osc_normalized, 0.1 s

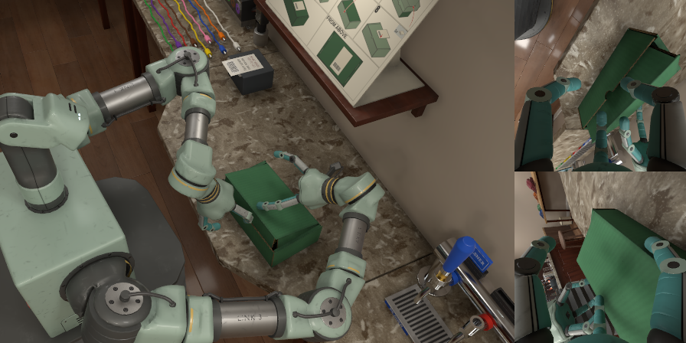R 524 -18 118, -30 77 -57, -29 -64 -71, 139, tips 0 -78 146, 67 39 146, -68 37 147. L 381 -15 94, 40 2 -91, 42 88 20, 68, tips 0 42 147, 35 -20 146, -38 -19 147. Base. Camera 18 -571 1075, 39 50 -77, 84 -54 7

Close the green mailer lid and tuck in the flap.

[-0.015, 0.004, -0.020, -0.069, -0.081, 0.015, -0.96, 0.000, 0.000, 0.000, 0.000, 0.000, 0.000, 0.000, 0.000, 0.000, -0.028, 0.074, 0.056, -0.004, 0.028, -0.004, 0.08, 0.000, 0.000, 0.000, 0.000, 0.000, 0.000, 0.000, 0.000, 0.000, 0.000, 0.000, 0.000]
